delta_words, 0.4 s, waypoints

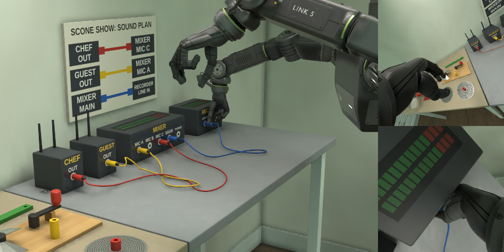R 75 490 1983, -40 74 -53, 40 67 63, 8, tips 11 29 104, 20 49 106, 5 50 105, -9 36 47, -18 35 43. L 5 177 1063, -17 98 4, 96 18 -21, 25, tips 13 -20 104, 20 -58 105, 6 -58 105, -8 -34 55, -18 -32 50. Base. Camera 533, 0 25 97, 100 1 0

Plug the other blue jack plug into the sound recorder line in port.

R right 3 near 2 ccw 1 close 8t507539477i495476488m499482490r501498501l500499500 L right 0 open 1t500500500i500500500m500500500r500500499l500500500 B500500499
